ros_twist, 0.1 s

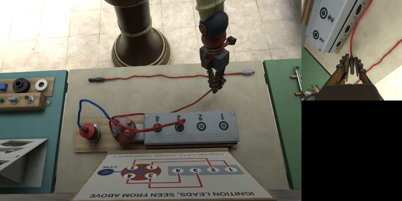R 794 162 101, 35 7 -93, -87 -35 -35, 17. Camera 1055 -133 882, -34 4 -94, 31 95 -7

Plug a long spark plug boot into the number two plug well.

twist: {linear: {x: -0.037, y: -0.034, z: 0.078}, angular: {x: -0.21, y: -0.35, z: 0.59}}
gripper: {position: 0.000}
